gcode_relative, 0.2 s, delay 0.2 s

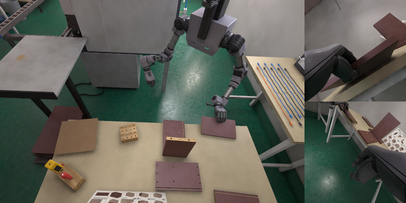R 410 -218 839, 0 0 -100, 37 93 0, 17, tips 16 31 125, 22 62 125, 5 63 125, -11 40 66, -27 38 59. L 338 424 799, 73 47 -50, -42 -27 -87, 13, tips 14 -35 122, 22 -62 125, 5 -63 124, -12 -62 122, -31 -60 109. Base. Camera 1175 399 1855, -48 -38 -79, -65 76 3

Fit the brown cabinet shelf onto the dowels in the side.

T2 G91 G1 X8.1 Y5.9 Z14.9 A-1.6 B2.5 C-0.1 S0.6
T2 M100 (thumb) 0.9 -0.4 -0.7
T2 M100 (middle) 0.0 -1.3 0.4
